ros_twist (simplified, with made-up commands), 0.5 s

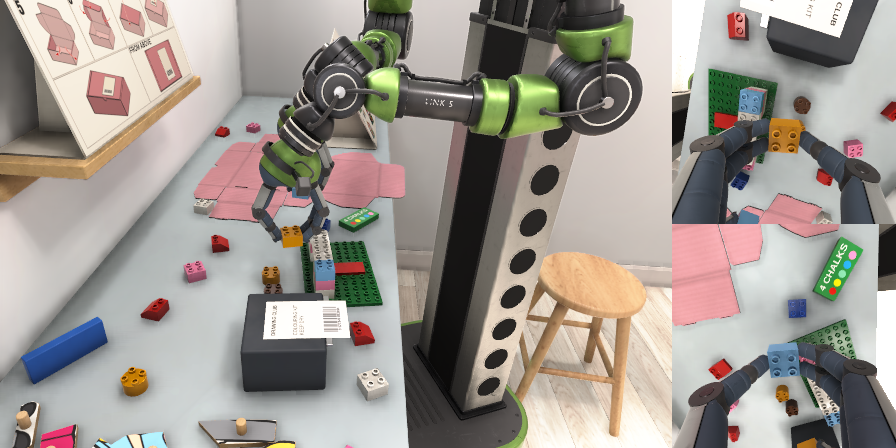R 310 -27 873, 0 0 -100, -86 51 0, 28, tips 0 -23 145, 12 22 146, -12 22 147. L 372 132 873, 0 0 -100, 100 -10 0, 28, tips 0 23 145, 12 -22 146, -12 -22 146. Base. Camera 534 789 1281, -29 -81 -50, -95 32 3

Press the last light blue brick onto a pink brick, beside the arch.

right_twist: {linear: {x: -0.018, y: 0.078, z: -0.012}, angular: {x: 0.00, y: 0.00, z: 0.45}}
right_gripper: {position: 0.013}
right_thumb: {thumb_x: 0.000, thumb_y: 0.000, thumb_z: -0.001}
right_index: {index_x: 0.000, index_y: -0.002, index_z: -0.001}
right_middle: {middle_x: 0.000, middle_y: -0.002, middle_z: -0.001}
left_twist: {linear: {x: 0.000, y: 0.000, z: 0.000}, angular: {x: 0.00, y: 0.00, z: 0.00}}
left_gripper: {position: 0.013}
left_thumb: {thumb_x: 0.000, thumb_y: 0.000, thumb_z: 0.000}
left_index: {index_x: 0.000, index_y: 0.000, index_z: 0.000}
left_middle: {middle_x: 0.000, middle_y: 0.000, middle_z: 0.000}
cmd_vel: {linear: {x: 0.000, y: 0.000}, angular: {z: 0.000}}
